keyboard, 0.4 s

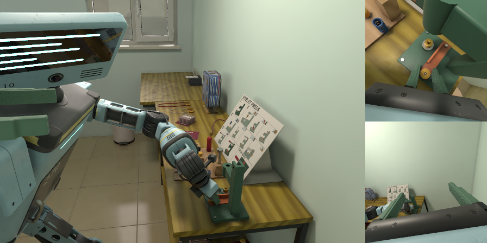R -177 113 302, 93 7 36, 36 -2 -93, 110. L 113 615 731, 42 86 29, 58 0 -82, 30. Base. Camera 1431, 0 40 92, 100 -1 0

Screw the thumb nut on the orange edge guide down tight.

L> a1 e2 x29
